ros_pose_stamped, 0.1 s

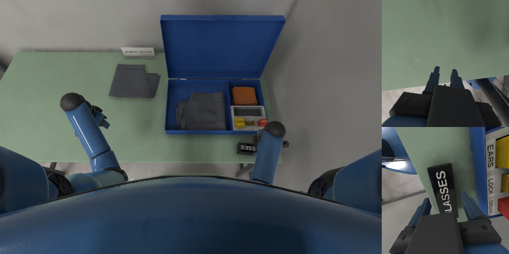R 355 -330 66, 0 0 -100, 99 -12 0, 76. L 441 423 162, 9 0 -100, -35 -94 -3, 30. Base. Head 0 66. Camera 89 0 912, 41 0 -91, 0 -100 0
right_pose: {position: {x: 0.3548, y: -0.3303, z: 0.0660}, orientation: {x: -0.750, y: -0.662, z: 0.001, w: 0.001}}
right_gripper: {position: 0.0761}
left_pose: {position: {x: 0.4410, y: 0.4234, z: 0.1615}, orientation: {x: -0.983, y: 0.179, z: -0.043, w: 0.006}}
left_gripper: {position: 0.0297}
base: {forward: 0.0000, left: 0.0000, turn_left: 0.000}
head: {pan: 0.000, tilt: 1.148}

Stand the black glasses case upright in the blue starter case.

right_pose: {position: {x: 0.3548, y: -0.3308, z: 0.0546}, orientation: {x: -0.749, y: -0.662, z: 0.000, w: 0.001}}
right_gripper: {position: 0.0731}
left_pose: {position: {x: 0.4414, y: 0.4233, z: 0.1614}, orientation: {x: -0.983, y: 0.179, z: -0.042, w: 0.006}}
base: {forward: 0.0001, left: -0.0001, turn_left: 0.000}
head: {pan: 0.002, tilt: 1.146}
